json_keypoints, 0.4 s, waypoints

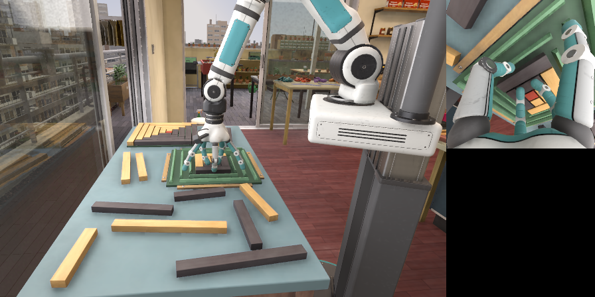R 457 108 44, 0 0 -100, 41 -91 0, 42, tips 0 -31 146, 96 -31 142, 17 23 146, -17 23 146, -96 -31 142. Base. Camera 180 906 424, 27 -89 -36, -95 -30 3
{"arm": {"points": [456.6, 108.5, 163.8, 443.9, 136.6, 43.7, 469.5, 79.8, 43.9], "thumb": [0.0, -30.6, 146.4], "index": [95.7, -31.1, 141.7], "middle": [17.2, 22.6, 145.8], "ring": [-17.2, 22.7, 145.8], "little": [-95.5, -31.1, 141.7]}, "base": [0.0, 0.0, 0.000]}

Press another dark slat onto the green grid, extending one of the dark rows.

{"arm": {"points": [447.4, 130.2, 159.5, 432.6, 163.0, 39.4, 462.4, 96.7, 39.6], "thumb": [0.0, -34.0, 146.4], "index": [111.6, -36.0, 130.3], "middle": [20.4, 27.2, 146.3], "ring": [-20.3, 27.2, 146.3], "little": [-112.0, -36.7, 129.6]}, "base": [-0.3, -0.6, 0.000]}
